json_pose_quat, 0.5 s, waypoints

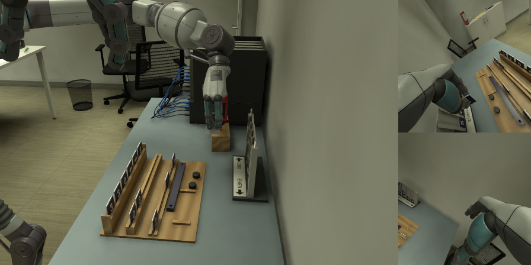R 605 -338 1339, 0 0 -100, 100 0 0, 119, tips 21 -14 152, 30 130 154, 6 130 155. L 776 153 1002, 2 -2 -100, -8 100 -2, 0, tips 21 -47 153, 30 -67 155, 6 -69 154. Base. Camera 808 -720 1433, -7 88 -47, 100 8 0
{"right": {"position": [0.605, -0.338, 1.339], "rotation": [0.000, 0.707, 0.707, -0.001], "gripper": 0.119, "thumb": [0.021, -0.014, 0.152], "index": [0.030, 0.130, 0.154], "middle": [0.006, 0.130, 0.155]}, "left": {"position": [0.776, 0.153, 1.002], "rotation": [0.009, -0.039, 0.999, -0.008], "gripper": 0.000, "thumb": [0.021, -0.047, 0.153], "index": [0.030, -0.067, 0.155], "middle": [0.006, -0.069, 0.154]}, "base": [0.000, 0.000, 0.000]}

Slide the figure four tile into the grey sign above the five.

{"right": {"position": [0.605, -0.339, 1.340]}, "left": {"position": [0.826, 0.151, 1.042], "rotation": [0.016, -0.328, 0.944, -0.014], "thumb": [0.023, -0.062, 0.148], "index": [0.029, -0.058, 0.152], "middle": [0.006, -0.064, 0.152]}}
